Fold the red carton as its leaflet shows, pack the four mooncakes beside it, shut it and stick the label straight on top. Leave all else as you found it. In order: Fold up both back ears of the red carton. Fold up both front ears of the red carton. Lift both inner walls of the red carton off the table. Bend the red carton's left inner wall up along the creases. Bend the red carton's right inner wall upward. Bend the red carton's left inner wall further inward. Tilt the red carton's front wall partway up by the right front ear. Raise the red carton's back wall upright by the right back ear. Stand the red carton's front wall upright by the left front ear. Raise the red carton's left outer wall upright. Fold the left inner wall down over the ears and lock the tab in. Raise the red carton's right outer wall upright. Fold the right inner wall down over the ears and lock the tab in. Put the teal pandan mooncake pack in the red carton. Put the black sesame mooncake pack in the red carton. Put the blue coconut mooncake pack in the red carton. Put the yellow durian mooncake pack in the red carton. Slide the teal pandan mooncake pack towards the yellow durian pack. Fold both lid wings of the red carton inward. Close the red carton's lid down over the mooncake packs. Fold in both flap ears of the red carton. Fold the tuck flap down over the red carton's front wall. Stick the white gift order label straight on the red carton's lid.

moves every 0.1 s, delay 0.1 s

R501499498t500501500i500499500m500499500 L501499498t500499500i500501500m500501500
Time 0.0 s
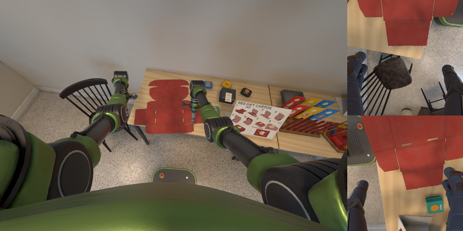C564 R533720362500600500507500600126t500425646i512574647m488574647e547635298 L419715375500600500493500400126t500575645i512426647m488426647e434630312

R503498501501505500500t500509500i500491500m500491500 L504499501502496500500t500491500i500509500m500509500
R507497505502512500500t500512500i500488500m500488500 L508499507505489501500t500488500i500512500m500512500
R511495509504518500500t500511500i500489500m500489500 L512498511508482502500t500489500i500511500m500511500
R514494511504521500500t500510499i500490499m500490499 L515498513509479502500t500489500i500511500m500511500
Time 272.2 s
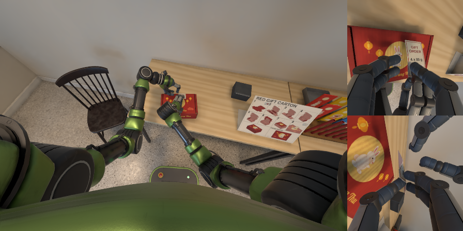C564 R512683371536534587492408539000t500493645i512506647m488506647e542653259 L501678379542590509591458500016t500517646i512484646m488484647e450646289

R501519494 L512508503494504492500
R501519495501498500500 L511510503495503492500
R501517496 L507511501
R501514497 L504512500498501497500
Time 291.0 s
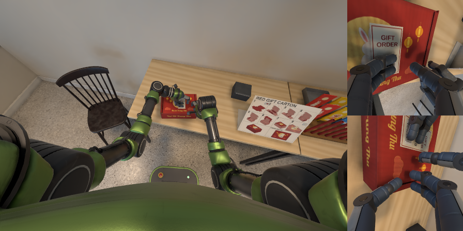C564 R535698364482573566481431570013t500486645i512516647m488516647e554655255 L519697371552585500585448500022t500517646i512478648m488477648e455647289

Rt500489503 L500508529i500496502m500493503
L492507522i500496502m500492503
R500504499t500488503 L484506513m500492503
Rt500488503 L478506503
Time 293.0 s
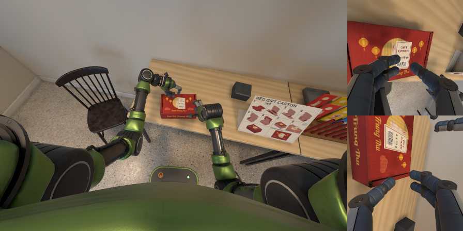C564 R534684358478555581486416553022t500477647i512516647m488516647e555655238 L502679378543590509590457500016t500517646i512483647m488483647e450647288

Rt500503499
hold
hold
hold
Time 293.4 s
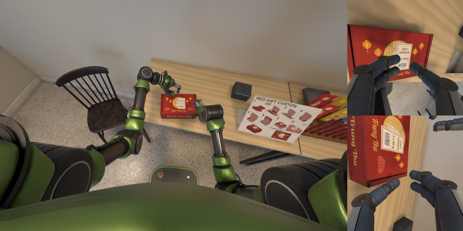C564 R534683358478553582486415551016t500483645i512516647m488516647e555655237 L502678379542590509591458500016t500517646i512483647m488484646e450646289

R500499498
hold
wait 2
R510492492t500492500i500509500m500508500 L490491493t500508500i500492499m500492500
R519484486t500483500i500517500m500517500 L480483486t500517500i500484499m500484500
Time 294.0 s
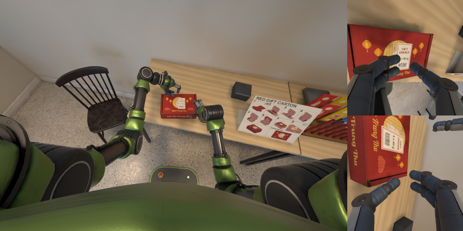C564 R534683357478553582486415551016t500483645i512516647m488516647e556655237 L502678379542590509591458500016t500517646i512483647m488484646e450646289

R527477480t500476500i500524500m500524500 L472476481t500524500i500476500m500476500
R528475479t500473500i500527500m500528500 L471475479t500527500i500473500m500473500
R529475479t500472500i500529500m500529500 L471476479t500528500i500471500m500471500
R528477481t500473500i500526500m500526500 L473478481t500526500i500474500m500471500
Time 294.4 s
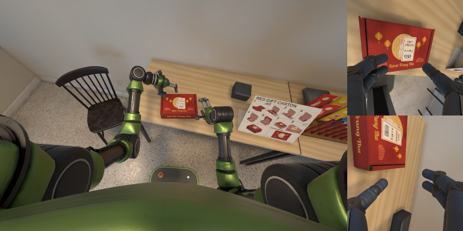C564 R543676351478553582486415551068t500457646i512541647m488542647e555655232 L493671373542590509590457500067t500543646i512459647m488459647e448648285

R520484487t500475500i500525500m500524500 L481485487t500528499i500475500m500475500
Rt500484501 L490491493i500484500m500485500
Rt500490500i500512499m500512499 Li500489499m500489499
R500499499t500495499 Li500494499
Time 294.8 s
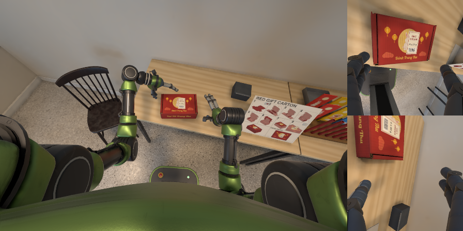C564 R550671347478553582486415551124t500429646i512570647m488569648e554655230 L487666369542590509590457500126t500574645i512430647m488430647e445650282

hold
hold
hold
hold
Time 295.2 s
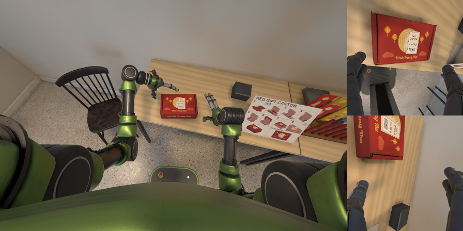C564 R549671347478553582486415551126t500425645i512574647m488574647e554655229 L487666369542590509591458500126t500575645i512426646m488426646e445650282

hold
hold
hold
hold
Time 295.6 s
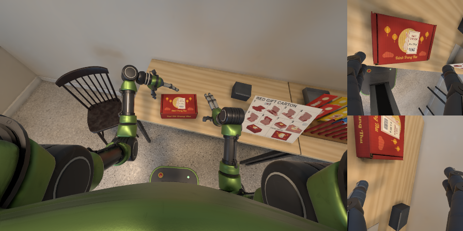C564 R549671347478553582486415551126t500425645i512574647m488574647e554655229 L487666369542590509591458500126t500575645i512426646m488426646e445650282

done
